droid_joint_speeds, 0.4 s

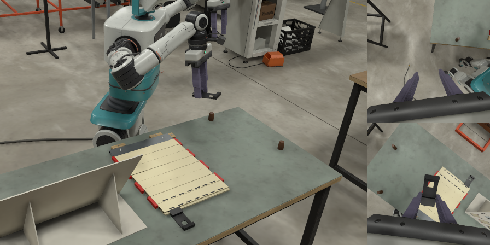R joints 118 69 -82 114 -74 112 -116, 382 -336 315, 16 -4 -99, -27 -96 0, 44. L joints 103 71 -63 113 109 -114 19, 373 328 322, 15 -9 -98, -50 -87 0, 65. Torso joints 393. Base. Camera 524 -1742 1006, -12 86 -50, 98 18 8

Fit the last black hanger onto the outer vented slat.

[-0.46, -0.05, -0.23, -0.48, -0.45, -0.37, -0.11, 0.70, 0.00, 0.01, 0.00, 0.00, 0.00, 0.00, 0.00, 0.50, 0.000, 0.000, 0.000, 0.000]
